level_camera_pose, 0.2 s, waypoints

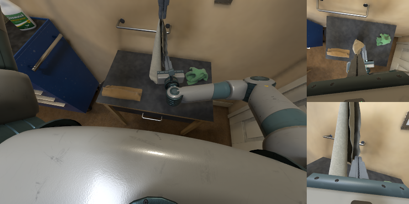R 76 480 483, -6 14 99, 100 0 6, 2. L 33 242 465, -1 100 8, 99 1 10, 2. Base. Camera 1472, 0 91 41, 100 0 0
R519620371494514599600500506002 L508561366499600508599501510002 B500500500

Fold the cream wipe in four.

R520620370490514598599500510003 L508561366499600508600501508003
